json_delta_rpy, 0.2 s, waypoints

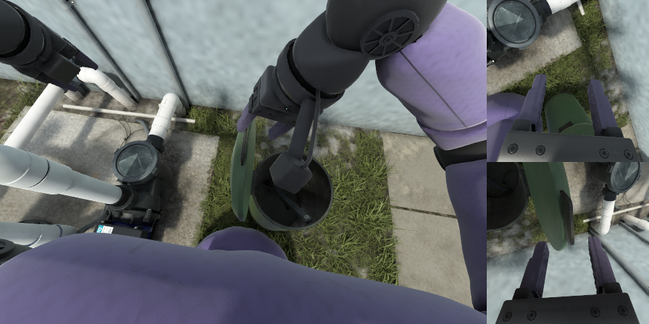R 344 11 660, -1 36 -93, -9 93 36, 42. L 412 346 644, 37 18 -91, 82 -52 23, 44. Camera 196 11 901, 35 6 -93, 16 -99 0

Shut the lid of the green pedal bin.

{"right": {"position": {"x": -0.3, "y": 3.6, "z": -3.6}, "rotation": {"roll": -1.4, "pitch": 1.9, "yaw": -0.5}}, "left": {"position": {"x": 0.1, "y": 0.1, "z": 0.0}, "rotation": {"roll": 0.0, "pitch": 0.0, "yaw": -0.1}}}
